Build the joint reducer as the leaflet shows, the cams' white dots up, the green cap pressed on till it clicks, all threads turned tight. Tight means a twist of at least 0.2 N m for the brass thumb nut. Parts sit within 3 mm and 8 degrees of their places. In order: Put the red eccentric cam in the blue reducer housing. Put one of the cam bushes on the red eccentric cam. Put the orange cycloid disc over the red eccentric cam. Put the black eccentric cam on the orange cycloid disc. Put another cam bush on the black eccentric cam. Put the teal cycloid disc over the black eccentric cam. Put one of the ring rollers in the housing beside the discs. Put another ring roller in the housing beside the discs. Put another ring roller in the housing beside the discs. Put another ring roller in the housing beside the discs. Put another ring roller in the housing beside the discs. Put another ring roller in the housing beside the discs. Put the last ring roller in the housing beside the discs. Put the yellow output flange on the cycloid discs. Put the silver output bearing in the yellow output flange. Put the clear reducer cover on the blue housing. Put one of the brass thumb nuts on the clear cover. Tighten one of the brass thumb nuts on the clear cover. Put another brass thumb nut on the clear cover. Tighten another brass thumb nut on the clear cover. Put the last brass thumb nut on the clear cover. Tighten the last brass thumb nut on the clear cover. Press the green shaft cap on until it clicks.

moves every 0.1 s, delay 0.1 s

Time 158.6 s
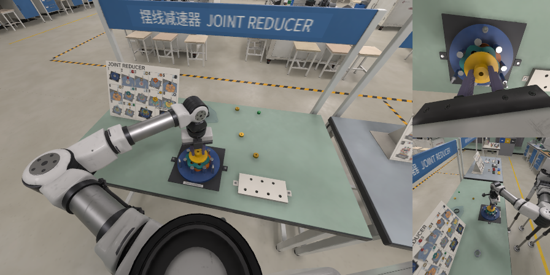C548 R492639346500600500599500513030e420581292 E491549

R500505500
R500505500
R500506500
R500506500
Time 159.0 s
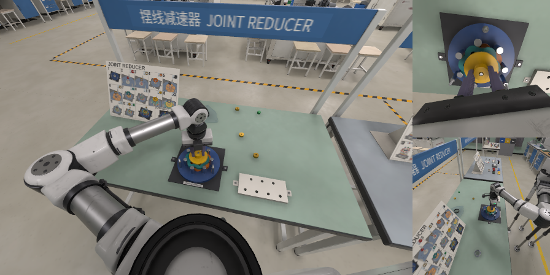C548 R492641346500600500599500513030e420583292 E491549

R500504500
hold
hold
R500500500500500500510
hold
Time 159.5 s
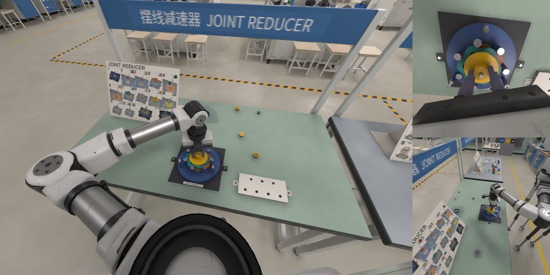C548 R492643346500600500599500513030e420583292 E491549

hold
hold
hold
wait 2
R499489500e500498501
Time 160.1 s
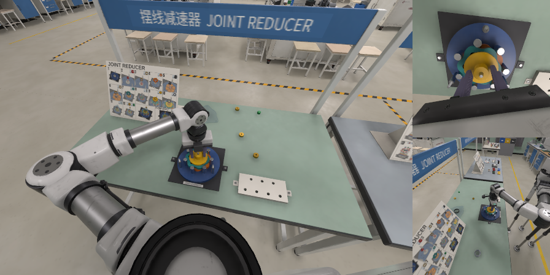C548 R492643346500600500599500513040e420583292 E491549

R497479501500499501500e499492500
R492479503500497501500
R484485506500495500521
R472495510499492499500
